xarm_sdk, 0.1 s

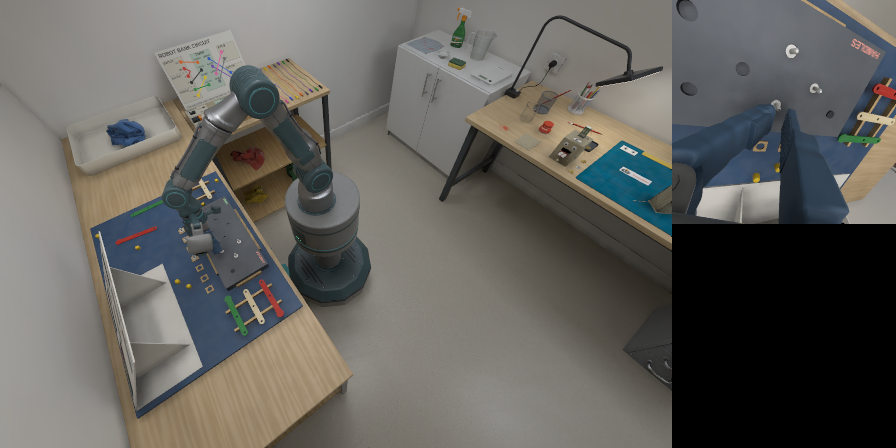R 485 53 907, 1 30 -95, 0 95 30, 13. Base. Camera 399 710 1778, -31 -47 -83, -82 58 -2
arm.set_servo_cartesian([484.6, 52.7, 907.3, 162.6, 0.3, 179.9])
arm.set_gripper_position(123)
base.move(0.0, 0.0, 0.0)

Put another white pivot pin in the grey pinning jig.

arm.set_servo_cartesian([508.3, 39.2, 912.2, 162.5, 0.3, 179.9])
base.move(0.1, 0.0, 0.0)
